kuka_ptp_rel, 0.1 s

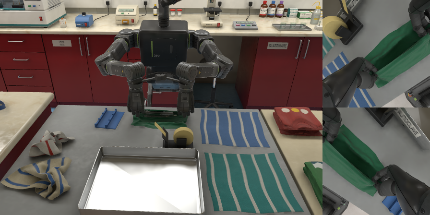R joints 92 13 -67 59 72 -104 37, 581 -84 844, -61 -6 -79, 79 7 -61, 0, tips 15 55 118, 27 50 124, 3 58 126, -12 49 122, -28 51 109. L joints 91 18 -66 64 72 -105 37, 576 115 844, -61 5 -79, -79 6 61, 0, tips 13 -58 116, 22 -60 127, 2 -55 126, -12 -49 121, -28 -51 109. Torso joints 170. Base. Camera 1700 85 1520, -86 -5 -51, -6 100 0

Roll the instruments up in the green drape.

R: PTP_REL {A1 0.29, A2 -1.03, A3 -0.12, A4 -2.50, A5 0.27, A6 -0.54, A7 -1.18}
L: PTP_REL {A1 0.26, A2 -0.96, A3 -0.13, A4 -2.28, A5 0.31, A6 -0.53, A7 -1.03}
